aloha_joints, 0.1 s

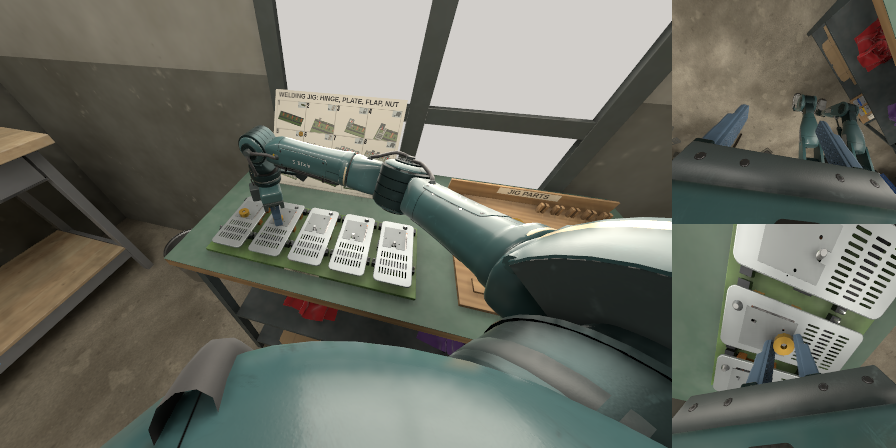R joints 73 12 -71 61 -112 95 142, 571 -77 55, 0 0 -100, -99 12 0, 27. L joints 138 83 -120 130 -75 99 44, 309 331 209, 0 0 -100, -5 -100 0, 94. Torso joints 373. Base. Head -25 46. Camera 102 -34 482, 63 -30 -72, -43 -90 0
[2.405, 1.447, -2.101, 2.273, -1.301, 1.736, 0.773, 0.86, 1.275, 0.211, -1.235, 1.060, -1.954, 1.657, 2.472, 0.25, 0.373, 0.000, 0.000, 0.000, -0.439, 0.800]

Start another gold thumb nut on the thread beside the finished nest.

[2.405, 1.447, -2.101, 2.273, -1.301, 1.736, 0.773, 0.86, 1.275, 0.211, -1.235, 1.061, -1.954, 1.657, 2.473, 0.38, 0.373, 0.000, 0.000, 0.000, -0.439, 0.800]
